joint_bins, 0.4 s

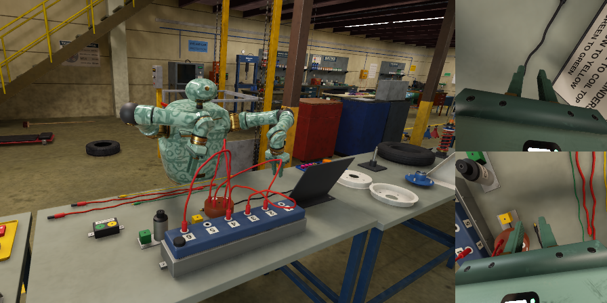R joints 133 36 -108 102 148 -121 18, 504 -212 197, -2 -24 -97, -100 9 -1, 28. L joints 124 38 -112 97 137 -112 17, 531 245 122, -6 23 -97, 96 26 0, 25. Torso joints 216. Base. Camera 1465 -624 627, -81 50 -31, 50 86 6

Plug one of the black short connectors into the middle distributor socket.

112 81 112 124 106 119 134 66 127 141 109 134 105 100 109 58 128 128 128 128
